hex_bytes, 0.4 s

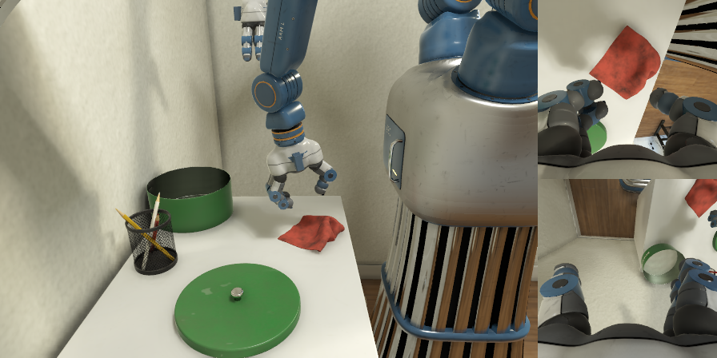R -33 63 984, 0 100 0, -8 0 -100, 115, tips 0 -72 116, 15 70 117, -15 70 117. L 55 322 687, 21 98 3, 96 -21 16, 50, tips 0 37 109, 15 -36 110, -15 -36 110. Camera 424, -2 39 92, 100 4 0

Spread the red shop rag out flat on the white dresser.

800800800800800800000800800800800800800800800800803789ABB8008008008FA800800800800800800800800800
